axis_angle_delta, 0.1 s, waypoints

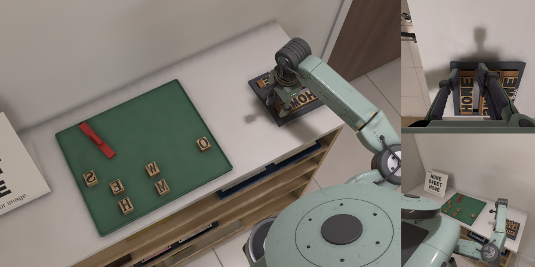R 556 -332 57, 0 1 -100, 99 -15 0, 41. Base. Camera 147 267 1226, 36 -27 -89, -61 -79 -1

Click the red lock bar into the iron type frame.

position: 0.8 1.4 0.5; rotation: 0.07 -0.59 -0.81 0.7
base: -0.1 0.0 0.0
